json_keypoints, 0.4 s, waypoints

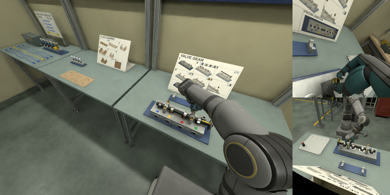R 482 140 108, 0 1 -100, 57 -82 -1, 6, tips 12 26 105, 13 52 105, 6 37 53. Base. Camera 11 199 596, 61 34 -71, 49 -87 0
{"arm": {"points": [482.1, 139.6, 228.0, 474.1, 151.2, 108.1, 489.0, 129.7, 107.9], "thumb": [11.7, 25.9, 104.5], "index": [13.2, 51.7, 104.9], "middle": [5.7, 37.5, 53.0]}, "base": [0.0, 0.0, 0.000]}

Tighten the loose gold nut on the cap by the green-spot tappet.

{"arm": {"points": [480.3, 140.6, 227.2, 464.5, 140.6, 107.3, 494.2, 140.4, 107.1], "thumb": [12.4, 23.3, 104.5], "index": [13.2, 54.4, 104.9], "middle": [5.7, 37.0, 54.5]}}
